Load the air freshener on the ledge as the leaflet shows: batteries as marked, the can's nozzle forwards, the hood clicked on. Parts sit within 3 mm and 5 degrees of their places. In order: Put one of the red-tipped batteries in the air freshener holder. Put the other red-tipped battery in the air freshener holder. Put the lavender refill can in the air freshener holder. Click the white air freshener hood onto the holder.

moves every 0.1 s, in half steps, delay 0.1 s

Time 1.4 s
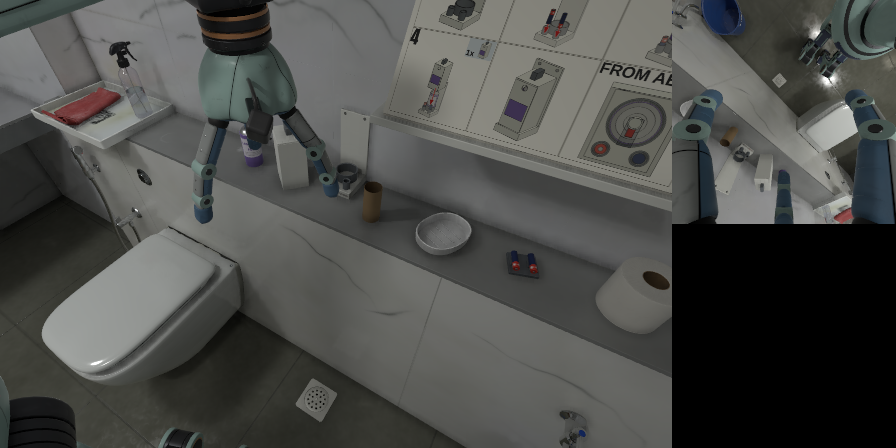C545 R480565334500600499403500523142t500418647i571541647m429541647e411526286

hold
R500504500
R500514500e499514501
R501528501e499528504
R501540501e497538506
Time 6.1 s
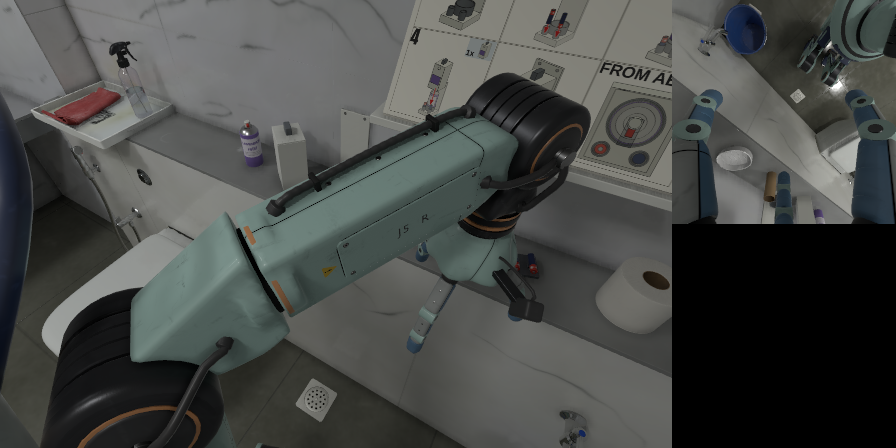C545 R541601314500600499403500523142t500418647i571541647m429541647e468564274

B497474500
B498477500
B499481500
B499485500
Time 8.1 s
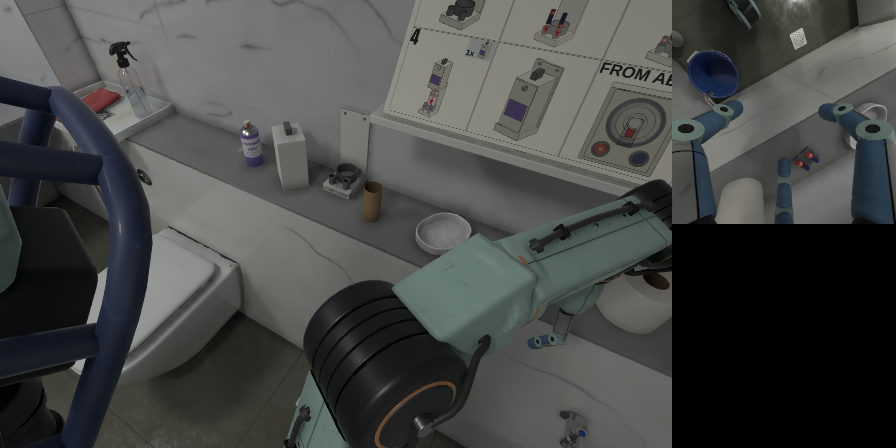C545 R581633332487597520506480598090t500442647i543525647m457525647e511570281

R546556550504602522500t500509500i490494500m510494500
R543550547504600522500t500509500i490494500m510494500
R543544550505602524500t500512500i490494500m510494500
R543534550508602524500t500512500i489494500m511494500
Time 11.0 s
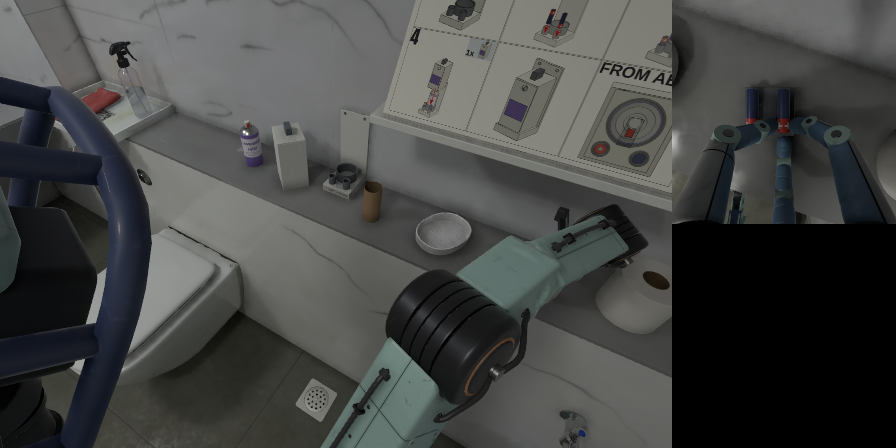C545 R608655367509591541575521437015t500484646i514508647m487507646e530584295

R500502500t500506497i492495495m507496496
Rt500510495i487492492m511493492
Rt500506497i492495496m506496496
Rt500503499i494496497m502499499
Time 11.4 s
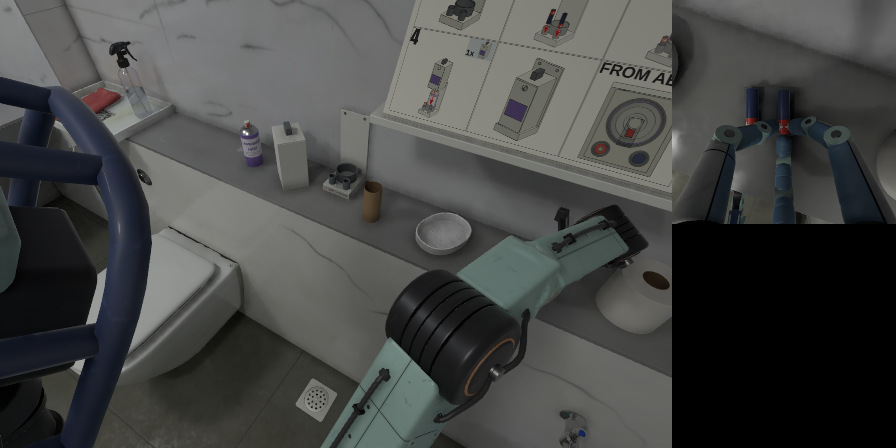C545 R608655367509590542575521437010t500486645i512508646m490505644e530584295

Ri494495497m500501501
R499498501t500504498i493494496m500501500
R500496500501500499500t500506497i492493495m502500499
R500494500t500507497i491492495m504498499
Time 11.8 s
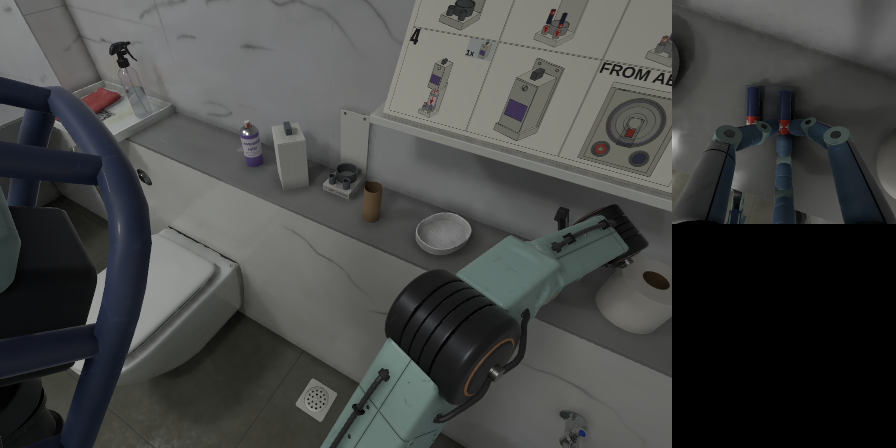C545 R608655367509590542575521437010t500486646i511508646m491505644e530584295

R499490499504498498500t500505498i495493497m501500500
R497486497507498498500t500504498i496493497m499500501
R494484492513500495500t500505498i495492496m501500500
R489480485517500491500t500507497i493491495m502499499
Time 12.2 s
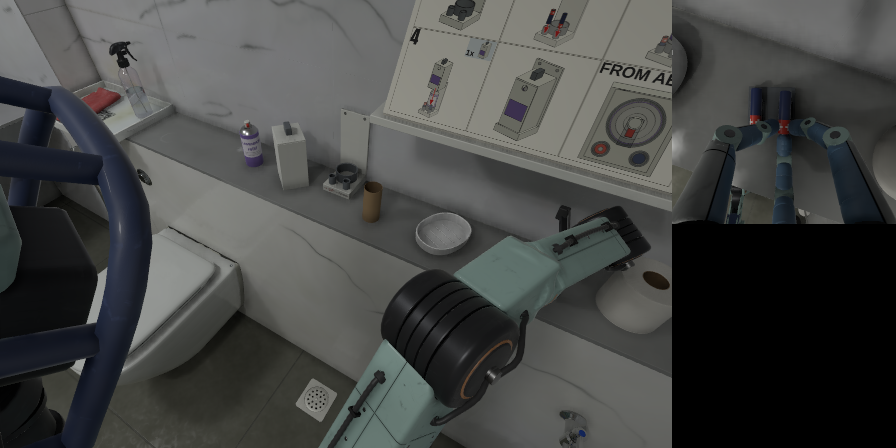C545 R607653366511589545575523438009t500486646i511508646m491505644e528583294

R486468474515500489500t500505498i495493497
R484458467511502491500t500506497i494492496m503498498
R486460471t500507497i493492495m503498498
R491470481501500499500
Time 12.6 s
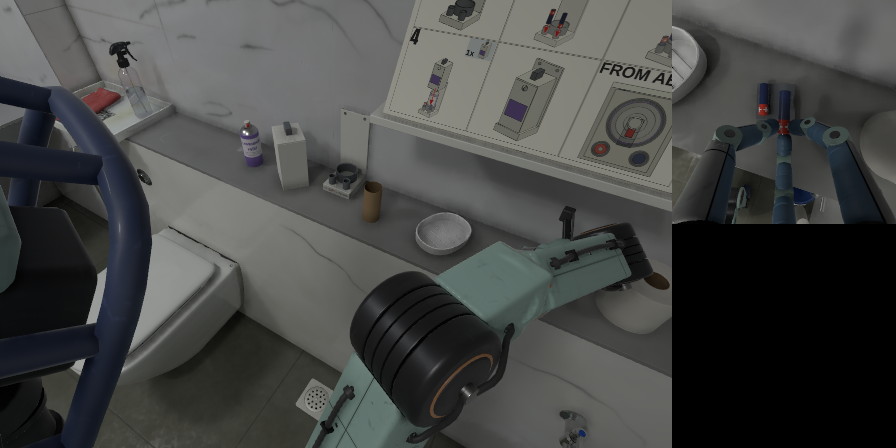C545 R604645361517582554577523440009t500486646i512507646m492505644e520576288

R494484492i493491495
hold
R500500500
hold
hold
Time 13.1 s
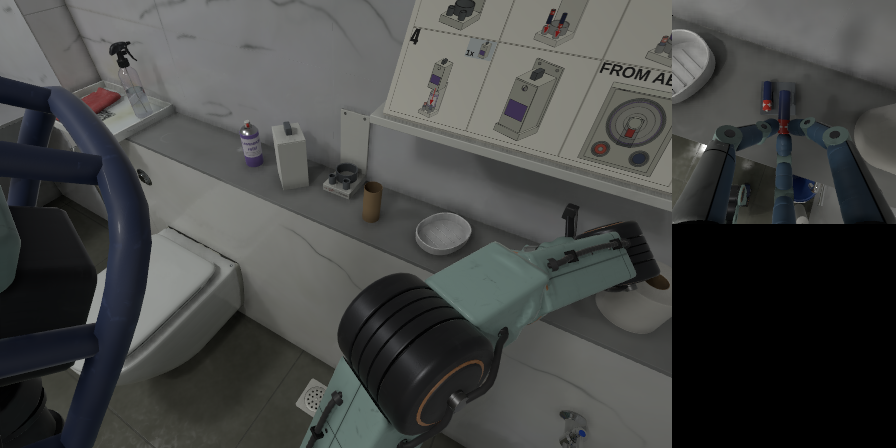C545 R603642359517582554577523440008t500486646i511507646m493504643e517574286

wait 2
B500504500
B500507500
hold
Rm501499499
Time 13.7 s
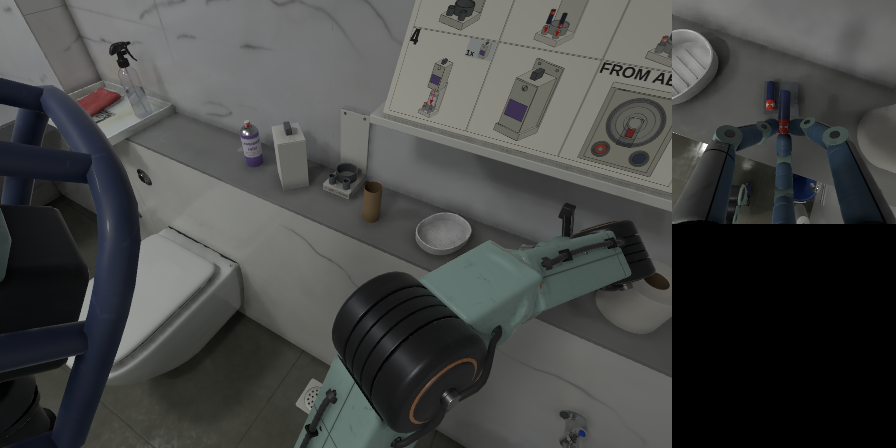C545 R601642360517582554577523440008t500486646i511507646m493504643e516574286

hold
hold
hold
R481500512494492492500
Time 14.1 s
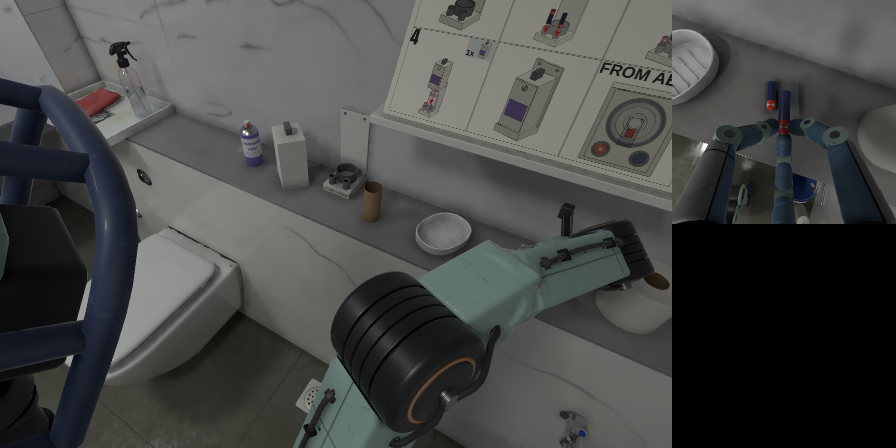C545 R602642360517582554577523440008t500486646i511507646m493504643e515574286

R459502527485482481500
R434494546480470466500
R418486558477462454500
R405474565479456449500t500508496i494490495m501500500
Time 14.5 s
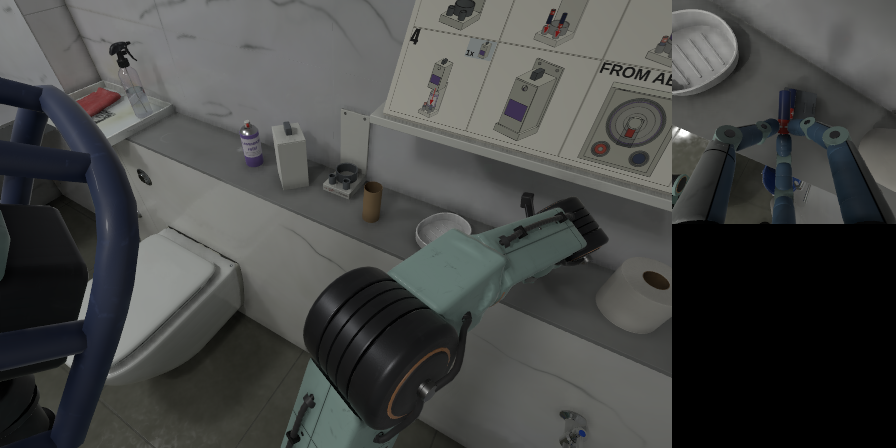C545 R592642367524585548588501453008t500486646i511507646m493504643e510572286

R404462570483450447500t500509495i493489494m502499499
R406456568488450448500t500510495i491489493m504498498
R407458567492450452500i490488492m505497497
R407458567494448454500t500510495
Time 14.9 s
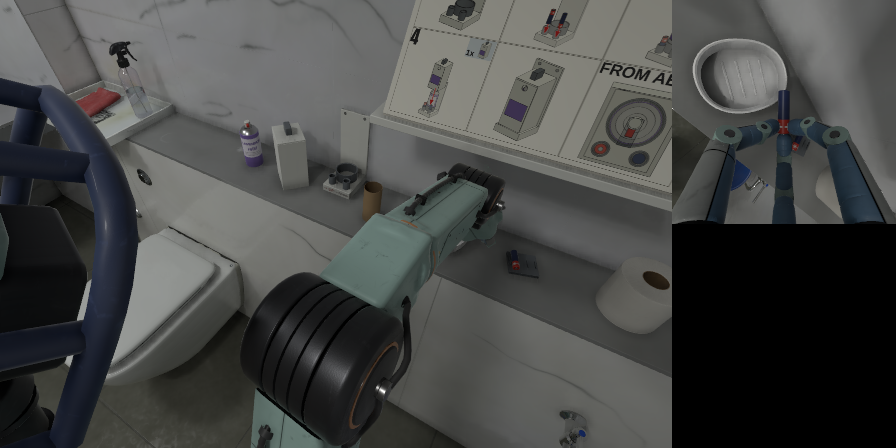C545 R572634382539578549591461488008t500486646i512507646m493504643e498569282

R405458565494448454500m504498498
R405462565494448456500
R404466564495448458500
R404472564494448456500
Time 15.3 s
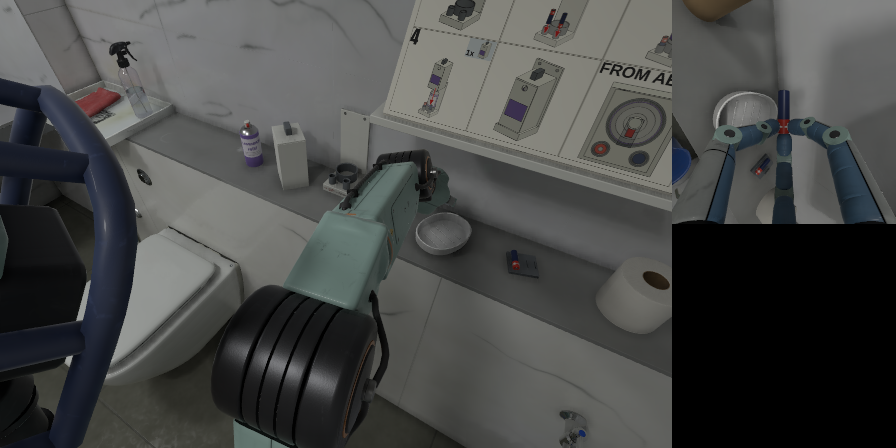C545 R551625397543567561570433524007t500486646i512507646m494504643e494567279

R400476566491448454500
R399486570486448450500
R404498573483450447500
R412514579479452440500
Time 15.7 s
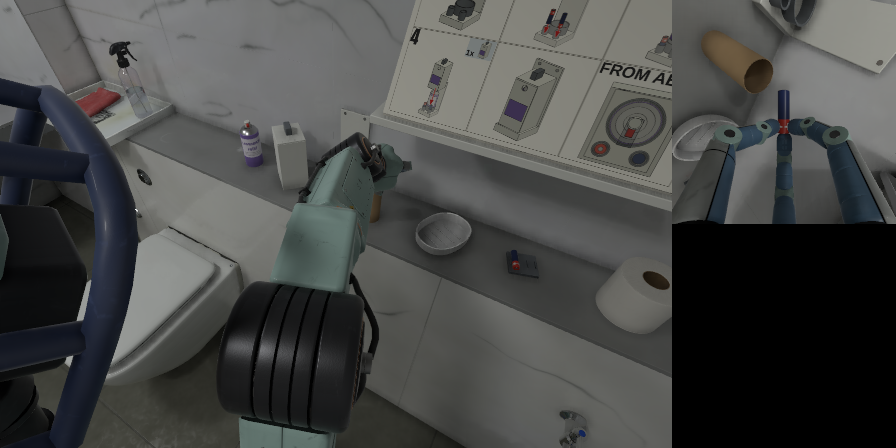C545 R529620413539558571527419551007t500486646i512507646m494504643e493568282

R416526583476456435500i490488492m503498499
R416532586474458430500
R416530583478462429500
R417528573483468433500
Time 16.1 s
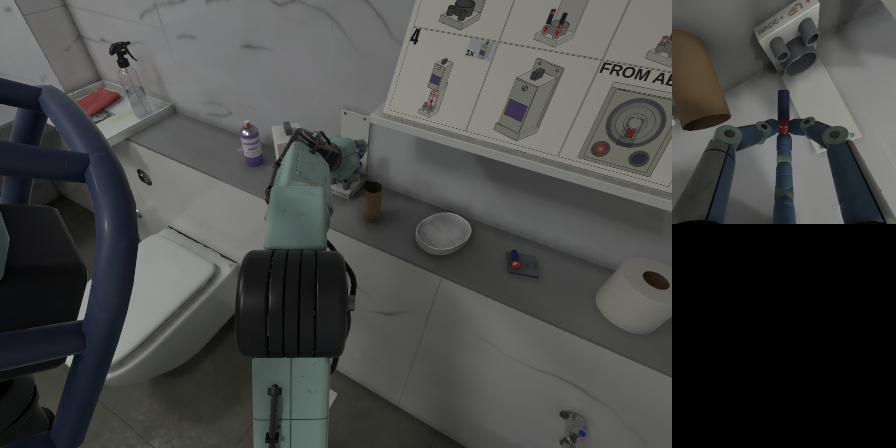C545 R513625429542553573476429566008t500486646i512506646m494504643e490575297

R424526560489474444500
R449530538494482465500
R478532515498492485500
R494518503t501509496i491489494m500499500
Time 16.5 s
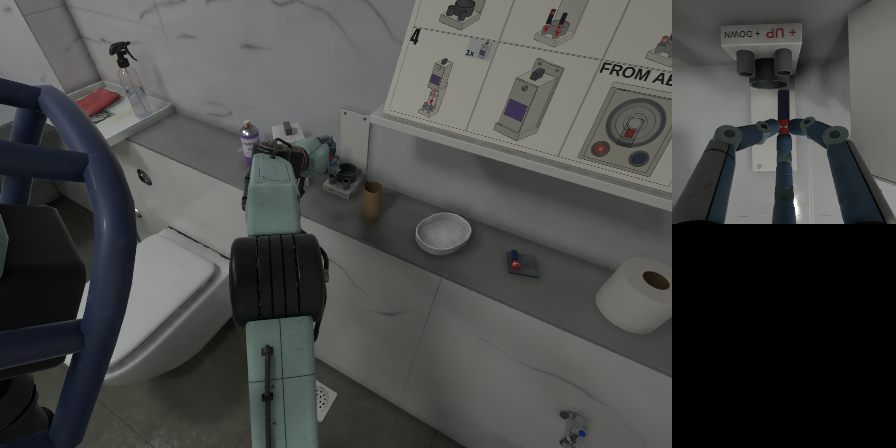C545 R498632442547543577437455563008t500486646i512506646m494504644e484583311

Rt501507497i493491495m498501501
R501502499
Rt501508496m499500500
R500502500t501508496
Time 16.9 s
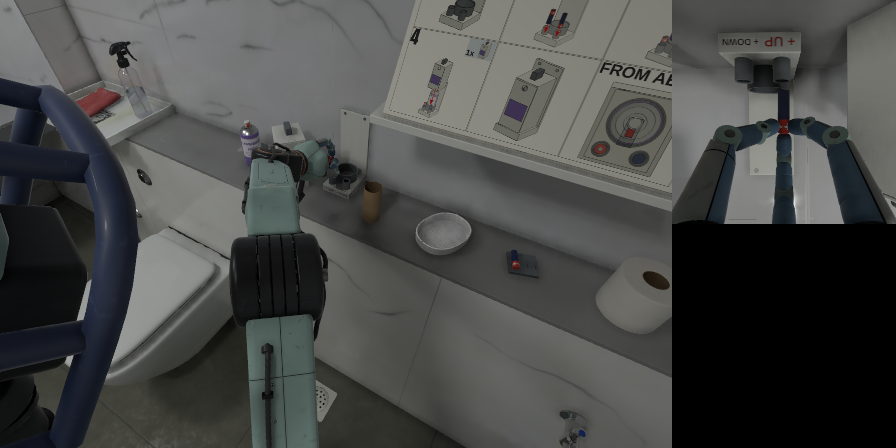C545 R497633443547542577437455563009t500485646i512507646m492505644e483584311

R503506500t500506497i494494496m502499498
R504512501497500500500t500505498i495495497m501500499
R504512501i495494497m499500500
R501508501t500506497i494493496m501500500
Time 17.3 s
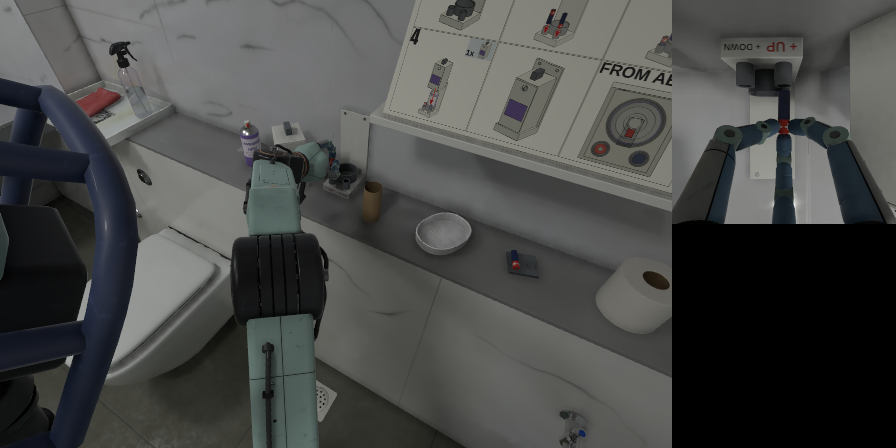C545 R498635443547543577437455563009t500486646i512507646m492504643e484584312

R501510499t500508496i493492495m502499499
R499512499t500505498i495494497m501500500
R500518500m499500501
R500522500t500506497i494493496m501499500
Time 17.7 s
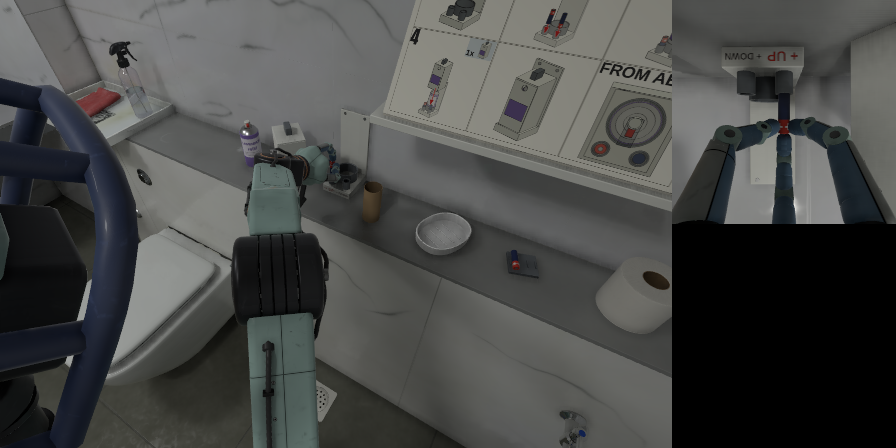C545 R498637443547543577437456564009t500486646i512507646m492505644e484585312

R500522500t500507496i493492495m503498498
R500520500t500505498i495494497m501500500
R500512500t500505498i494493496
R500504500t500507497i493492495m501500499
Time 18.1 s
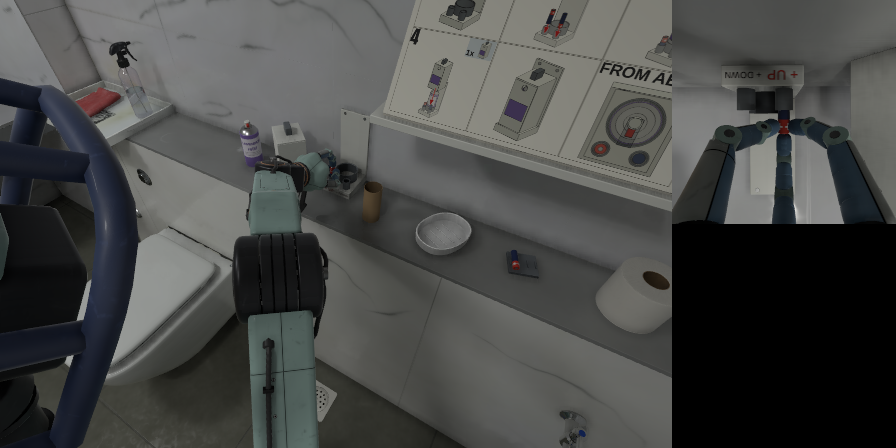C545 R498642443547543577437456564009t500486646i512507646m493504644e483586313

Rm502498498
hold
Rt500505497i495494496m501499499
Rt500502499i498498499m501500500
Rt500499500i501501500m499501500
Rt500497500i503501500m497502500
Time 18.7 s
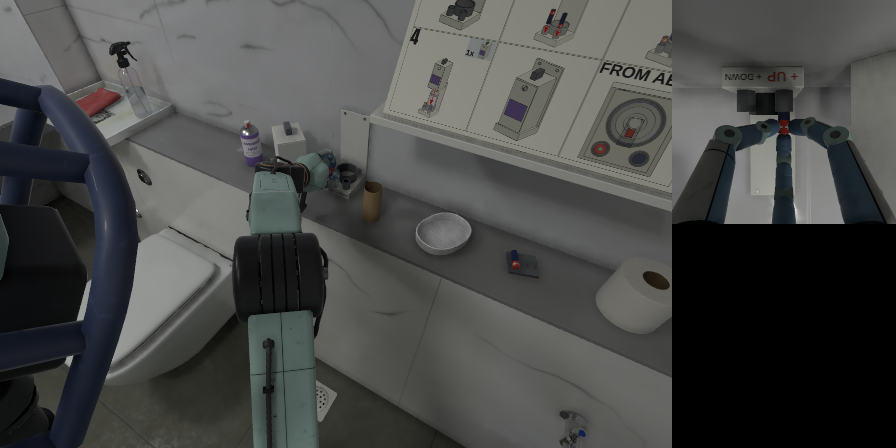C545 R498642443547543577437456564009t500486646i512507646m493504643e483586314

Rt500495500i504502500m496502500
Ri503501500
Rt500498500i503501500m496502501
Rm495503502
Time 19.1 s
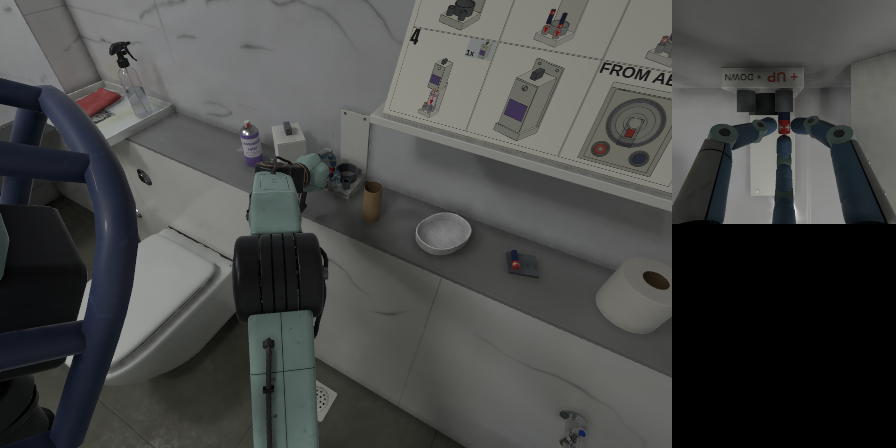C545 R498642443547543577437456564017t500481646i515509646m489506643e483586314

Rt500499501m495503503
Ri501501501m496502502
R498498496
R491492483m498501500
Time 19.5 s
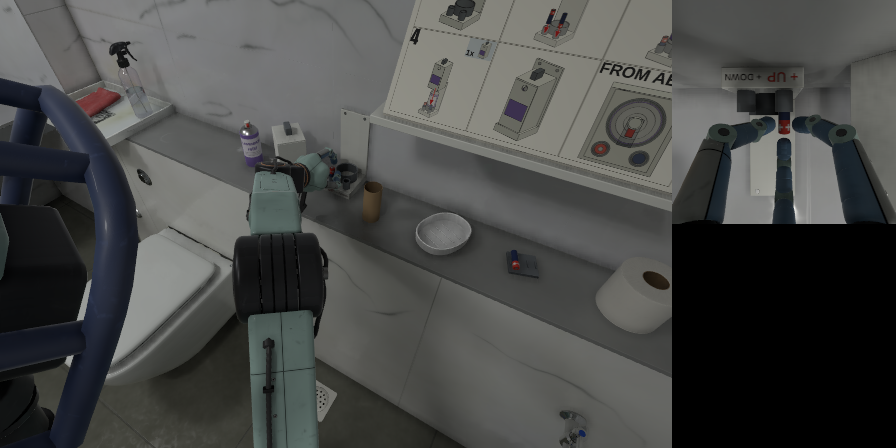C545 R498642443547543577437456564023t500480646i517510646m484509646e483586314

R480484468
R469478451499500499500
R465478441m499500501
R471486449
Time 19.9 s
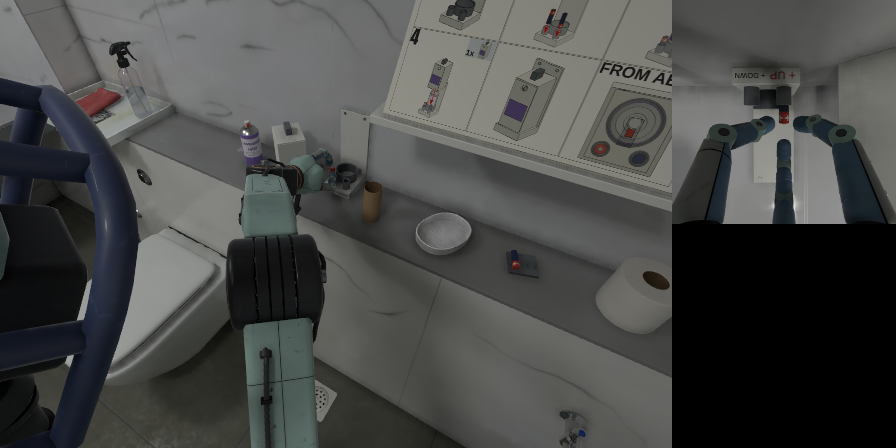C545 R494639436547543577437456563025t500480647i518511647m483510646e483582308

R480494463
R489500482
R497500494
hold
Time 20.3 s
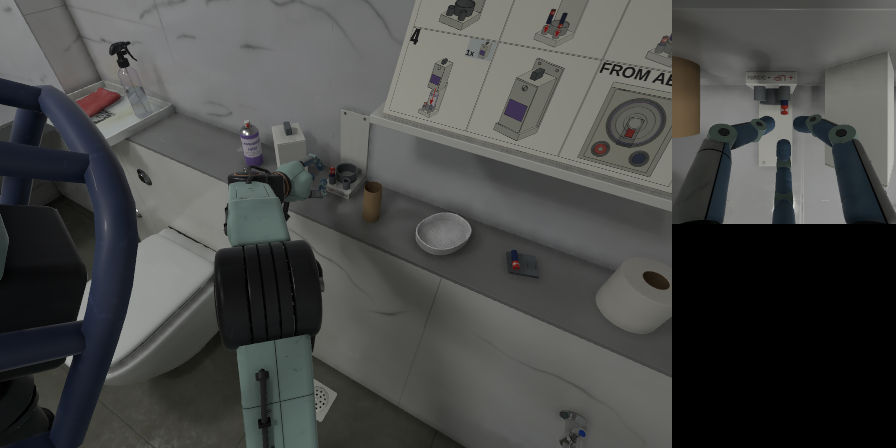C545 R489637428547543577436456564025t500480647i518511647m482510647e483578302

hold
Ri501500500m500501500
Rt500491503i508504503m493505503
Rt500471506i525514505m476515505
Rt500452503i542524503m458524503
Rt500452498i545526497m455526497
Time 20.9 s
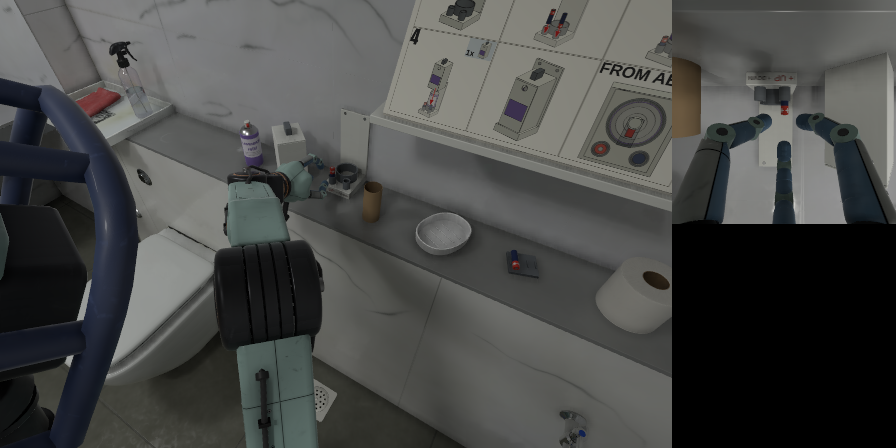C545 R489637428547543577437456564043t500470650i525515650m475515650e483578302

Rt500467494i533519494m467519494
Rt500481495
hold
Ri502501499
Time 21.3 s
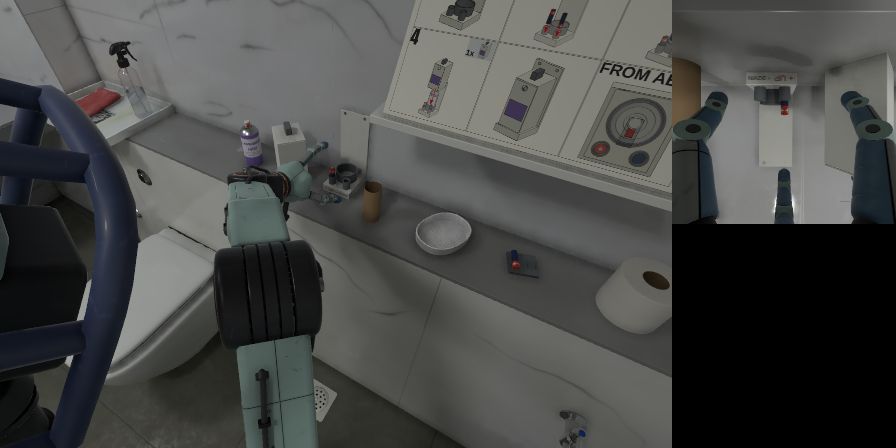C545 R489637428547543577437456564139t500423648i567539648m433539648e483578302

R501500499501500501500t500506501i495497500m505497500
R517496491500506508500t500514500i490494500m510494500
R534492480499514518500i490494500m510494500
R558484463502524531500t500509499i491495499m509495499
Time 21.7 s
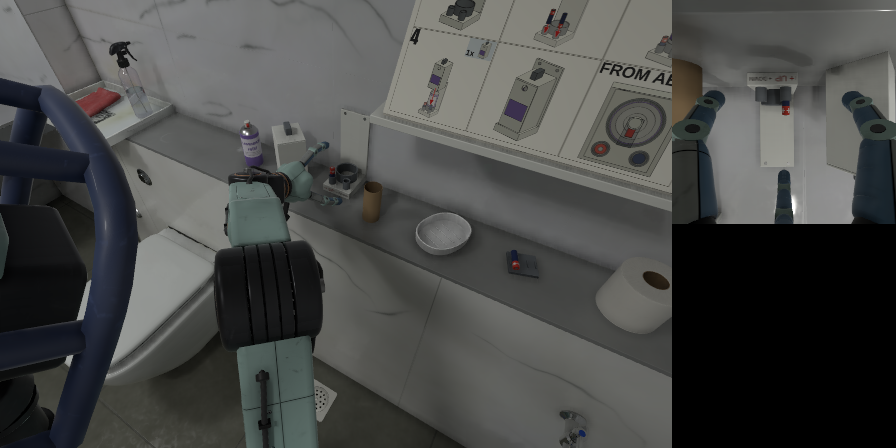C545 R490637427547544576439454565136t500424648i566538647m435538647e483577301

R577478448504534544500t500506500i491495500m509494500
R589476438505542554500t500505500i490494500m510494500
R593478430506544559500t500505500i489494500m510494500
R596484430506546559500t500506500i490494500m510494500
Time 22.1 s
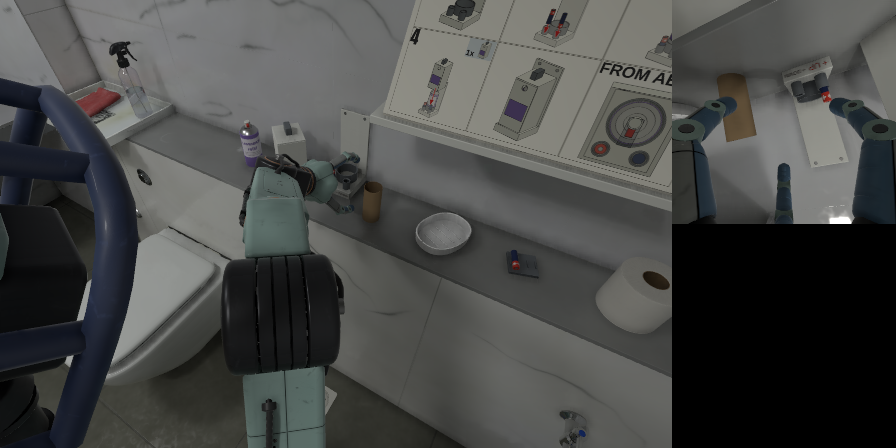C545 R506633416549557566473438573111t500435647i554531647m446531647e489572292

R600488431506546556500t500507500i490494500m510494500
R600498440507544549500t500508500i490494499m510494499
R602506447506542544500t500509499i490494495m510494495
R590510457504534531500t500509499i490494491m511494491
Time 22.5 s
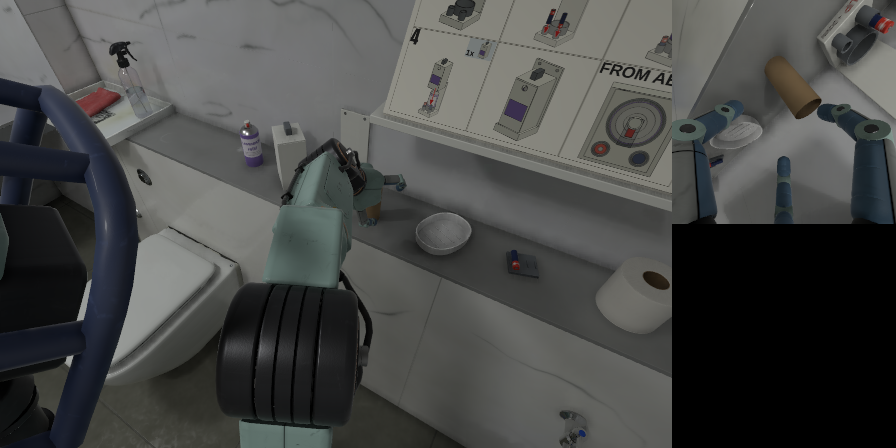C545 R527631401542572555525433570087t500442647i542524647m458524647e493568282

R576512467502526521500t500509500i488493487m512493487
R572514471502522518500t500511496i490494490m510494490
R578516471504524517500t500512493i490494494m510495494
R593520469507526520500t500512490i491495498m509495498
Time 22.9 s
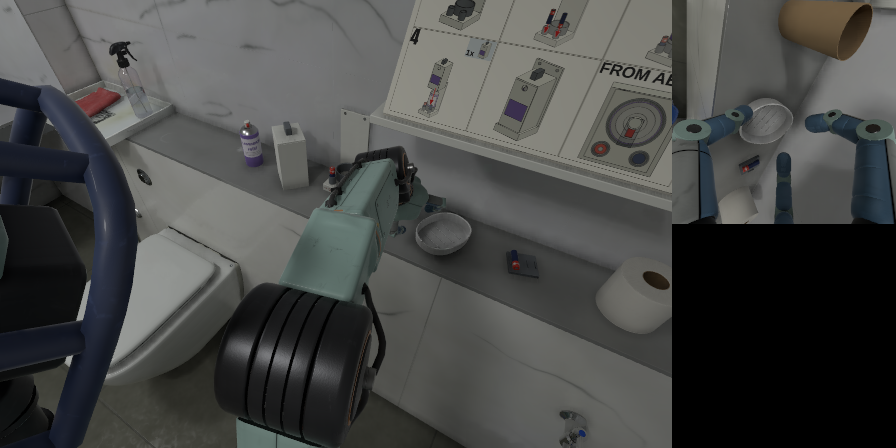C545 R545634392538579549552438559057t500454646i528516634m472516634e494568281

R606526467508528524500t500512490i495497500m505497500
R615530469510528525500t500510493i496498500m504497500
R615534475511526524500t500508496i497499500
R615536480514524521500t500506499i498499500m502499500
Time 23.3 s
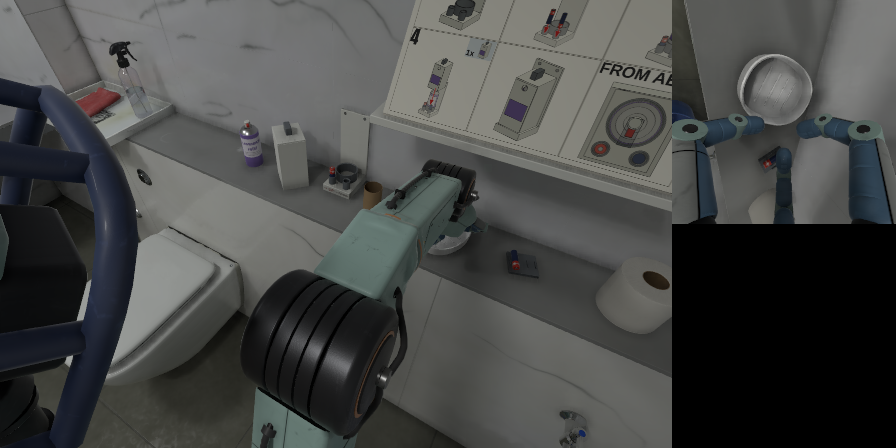C545 R567640385533582547572446543035t500470634i520512633m480511633e499570285

R614538482516522518500t500505500
R604538484516518515500t500505500
R590532487515514513500t500504499i498499499m502499499
R563522490512510508500t500505498i495497497m505497497
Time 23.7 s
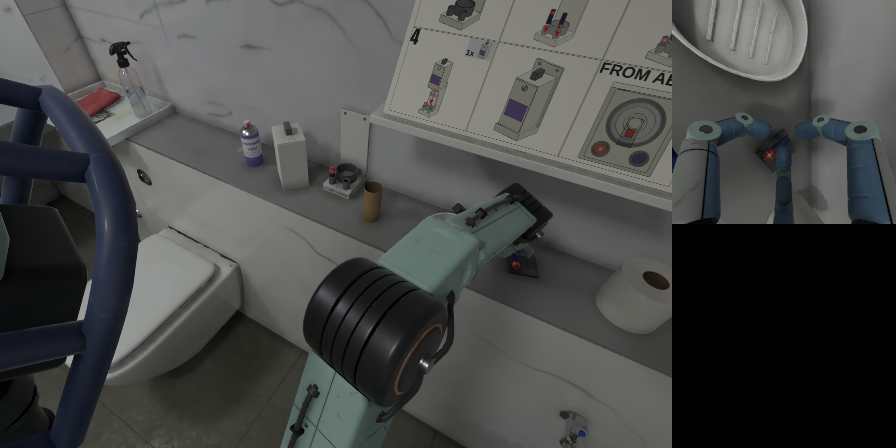C545 R591648381529581551585454525028t500477633i518511633m481510633e511575292

R539514492507506504500t500501499i498499499m502499499
R518506498503504500500t500500501i501501501m499501501
Rt500499501
hold
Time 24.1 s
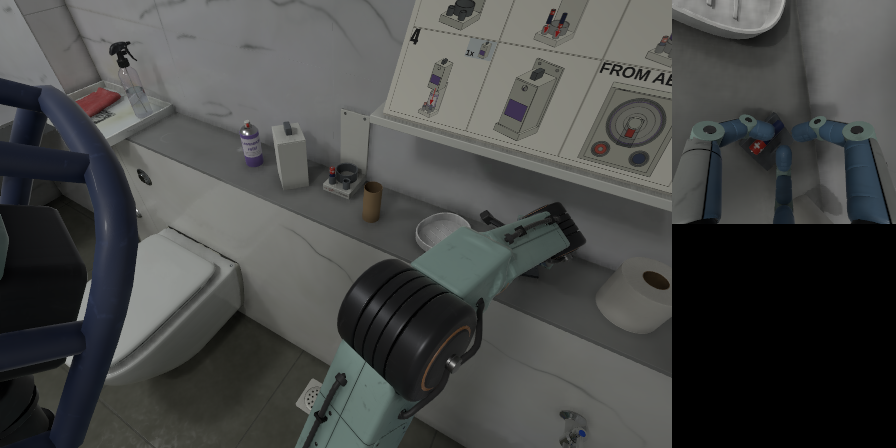C545 R601651379528579554588457518022t500480632i516509631m484509631e517578294

R499500499
R500500500i501500500
R499504507496498504500
R499510513488496511500
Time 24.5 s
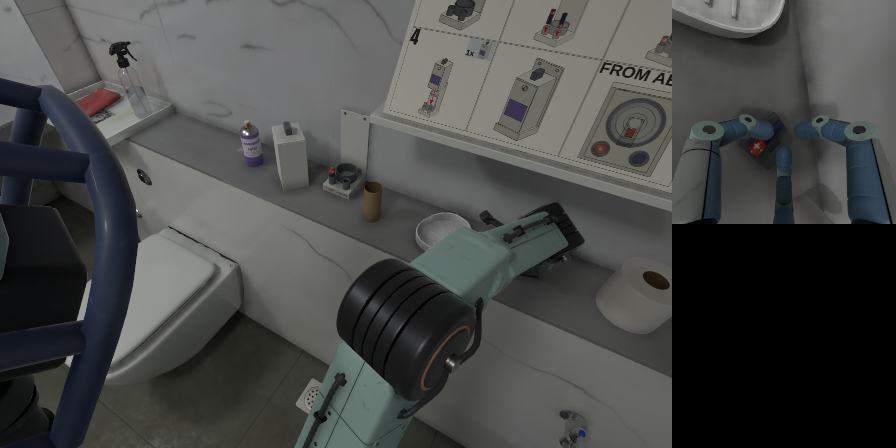C545 R601651379529579554588456517025t500479632i518511633m482510633e517578294

R502514515478498512500
R505518515472500515500
R506518511468500517500
R507516507468500517500
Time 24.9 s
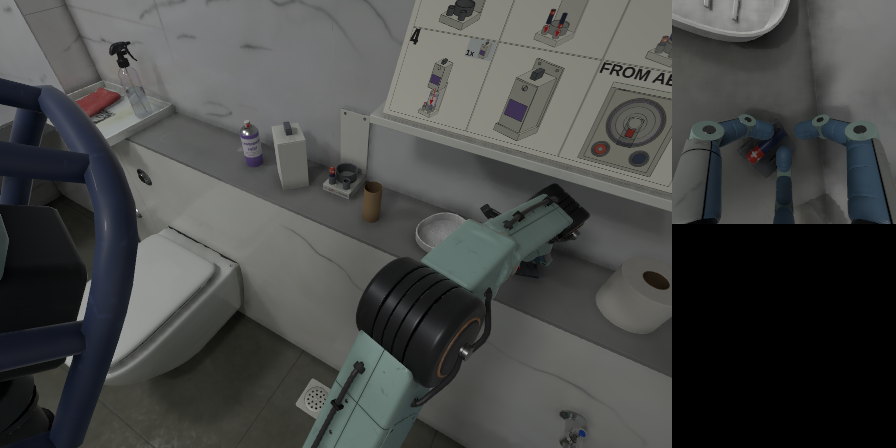C545 R601654382520588542592468524026t500479632i518511633m482510633e523584299

R504512504472500515500
R500508503475500515500
R501506501478500512500
R501506501482500511500
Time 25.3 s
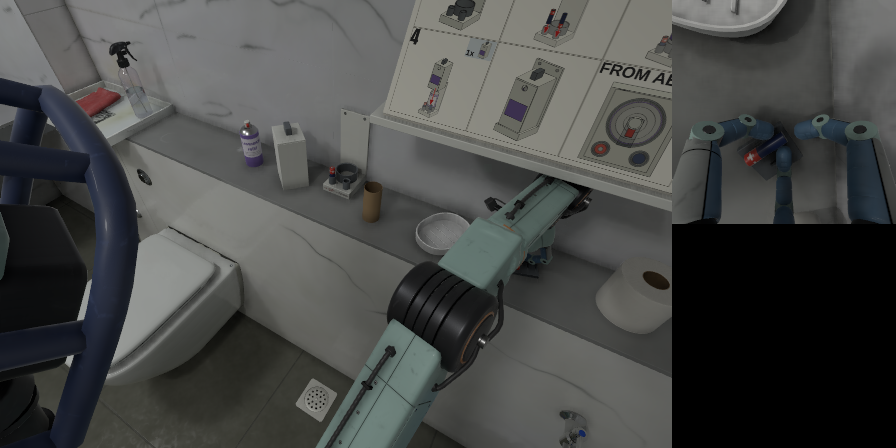C545 R602657382510596524594483528026t500479632i518511633m482510633e534598308

R500506500488500508500
R499504499493500505500
hold
Rm499500500
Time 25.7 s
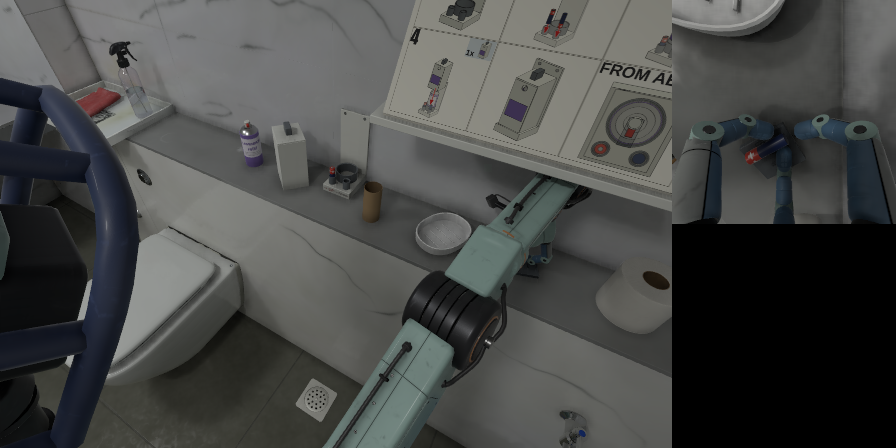C545 R602658382503599512595493530026t500479632i518511633m483511632e539608313

hold
hold
R504502498
R507504498m498500501
hold
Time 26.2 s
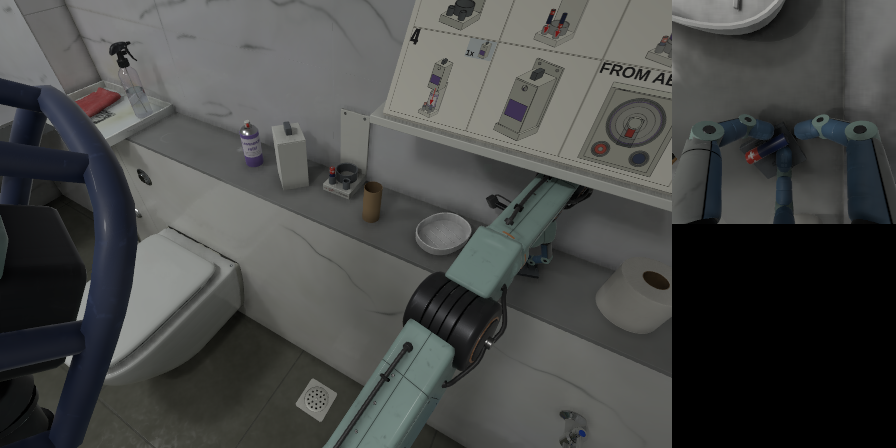C545 R602658382503599512595494530025t500479632i518511633m483510631e540609313

Rm497501502
Rm497502503
Rm496502503
Rt500505500i496498500m502499502
Rm503499501
Rt500505500i496498500m503499501
Rt500504500i496497500m504498501
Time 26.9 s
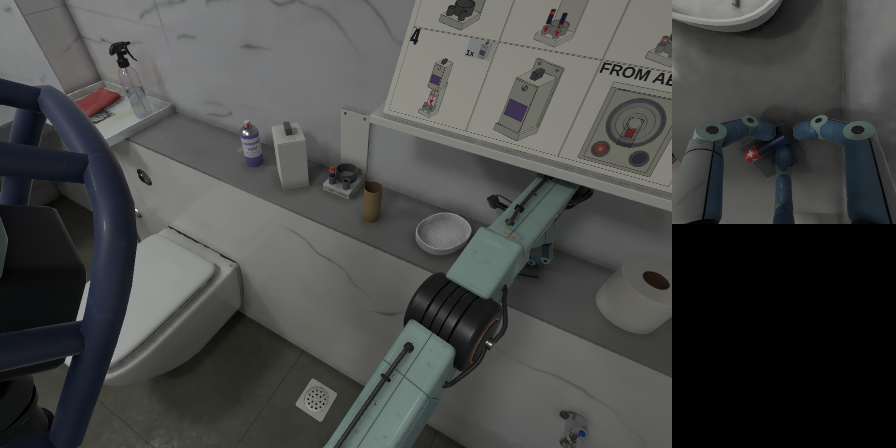C545 R602658381503599512595493530020t500482633i516509633m485508632e540609313

Rt500504500i496497500
Rt500500499i499499499m500499499
Rt500501498i498499497m503498497
Rt500503497i496498496m505496495
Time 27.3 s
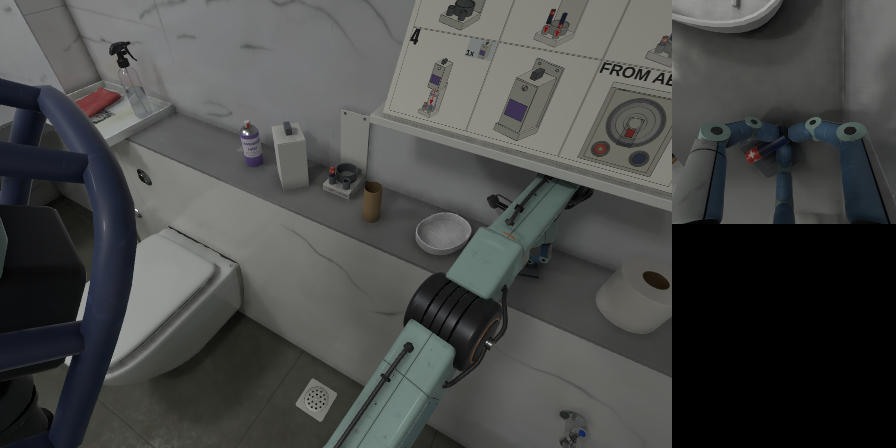C545 R602658381503599512595494530013t500485633i512507633m487508633e540609313

R501504499499500499500i495497496m506496496
R501500499494500492500t500505498
R501498501491500483500i497498499
R500496503490502472500t500504499i498499500m503497499
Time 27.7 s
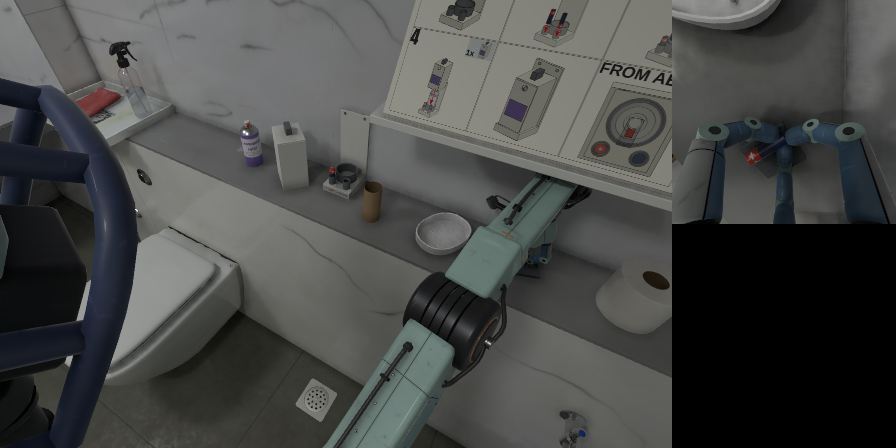C545 R603658381504599511595493530010t500485631i510505629m489507631e539609313

R499492501491502462500t500502499i499500500m502497499
R499488499497502459500t500503498i499499499m503496498
R499486499502504459500i498498498m504495497
R497488497512504463500t500504498
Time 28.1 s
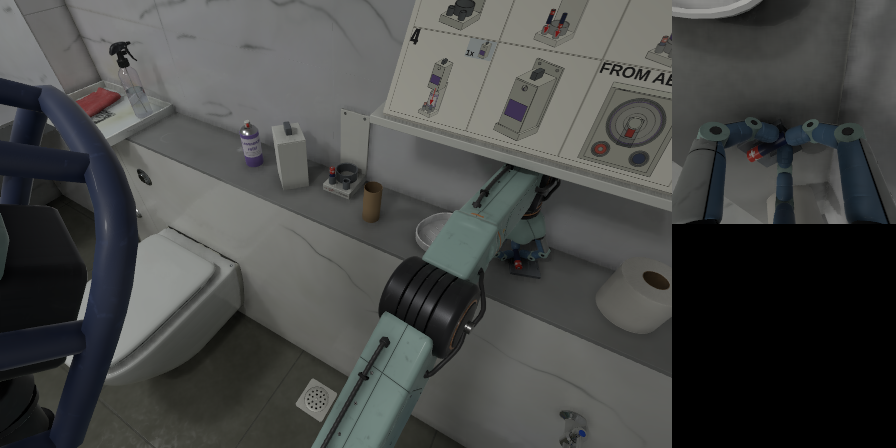C545 R604657381529595504591471530010t500485632i509505630m488508632e529598312

R496490496521502468500
R494490492529502475500
R492488490536500481500
R485478489545496487500
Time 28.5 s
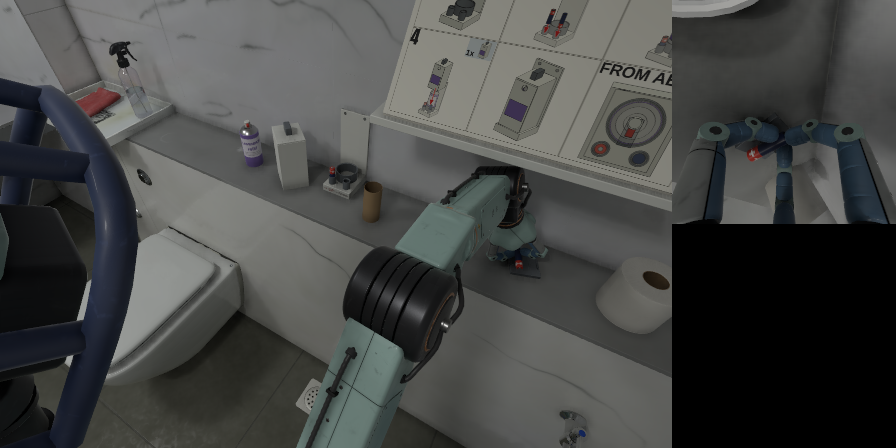C545 R603654381552584516581446522010t500485632i509505629m489507632e517585304

R474466493549498491500
R451450518552506499500
R430440547553512507500t500503499i500499500m502496499
R417440562550512513500
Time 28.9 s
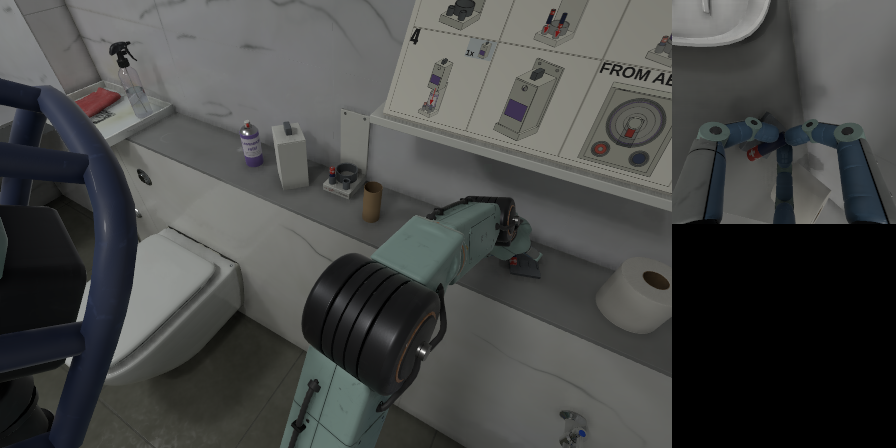C545 R597647382557570543577437500010t500485632i509505629m489507632e508575293

R412444564548506516500t500503498m502496498
R410454567543498515500i499499499
R410466569536490514500t500504497i498499498m504495496
R410472575532482510500i497499498
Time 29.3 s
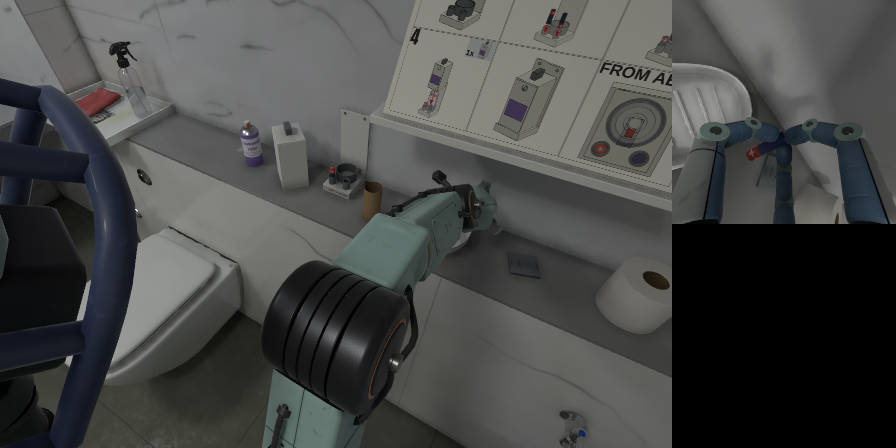C545 R579634396553556563583449475010t500485632i509505630m488507632e501571288

R407476575530476508500
R404480573527474506500
R407482570527476503500
R415484561524478500500
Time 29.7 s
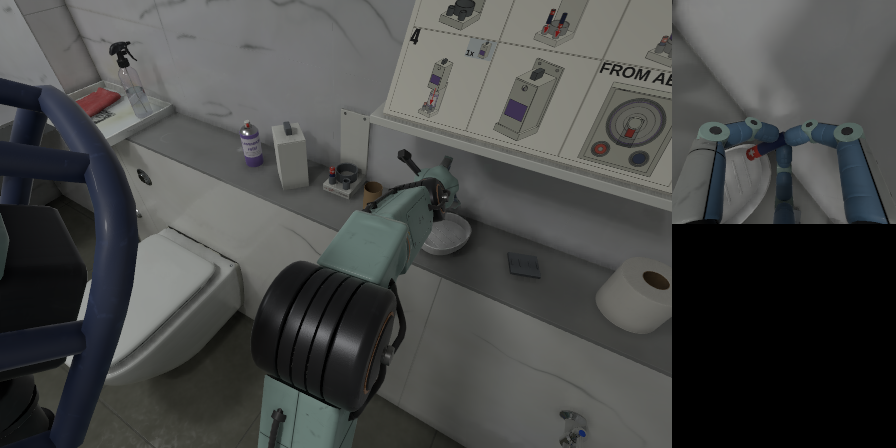C545 R559628413539543581589460479010t500485632i509505629m488507632e499571288

R427486550520480499500
R430486544518480498500
R427486545521482498500
R413484548525480496500
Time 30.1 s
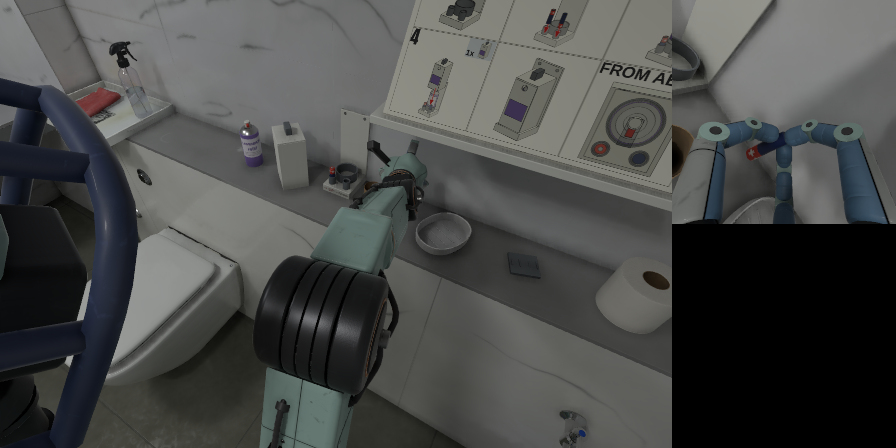C545 R542624425526530592592462486010t500485632i509505629m488507632e498572292

R399480549531478493500
R392486545535482491500
R394502539538488488500
R421540525533502481500
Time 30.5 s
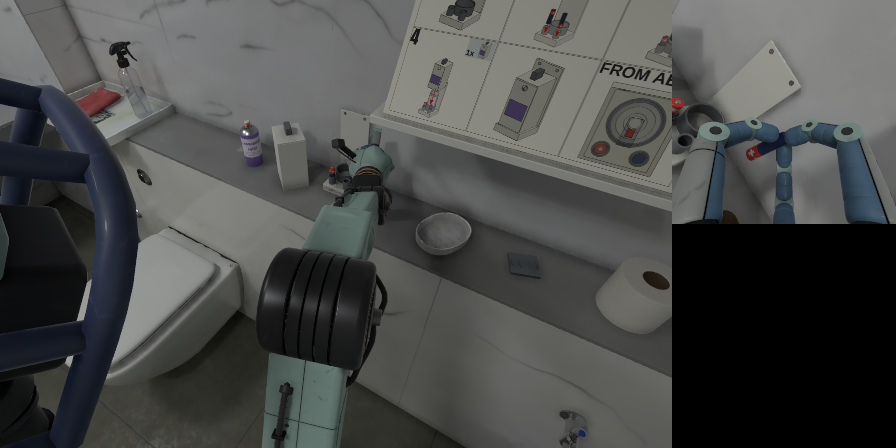C545 R520619436513508599592461491010t500485632i509505629m488507632e496575298

R454572509523516478500
R480570501512516484500
R496550499505508491500t500505497i499499499m504494496
R501526499t500503499i501500501m502496498
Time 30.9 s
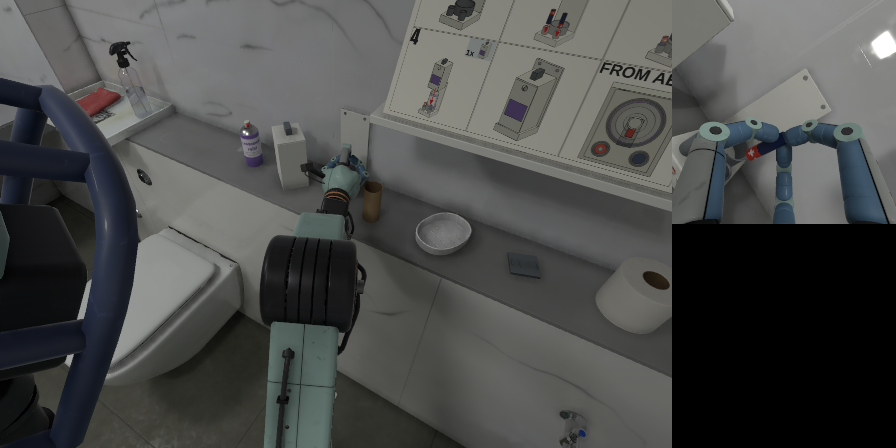C545 R508630439519489598585452478010t500485632i509505629m488507632e493583310

hold
Rt500503498
hold
R500502500
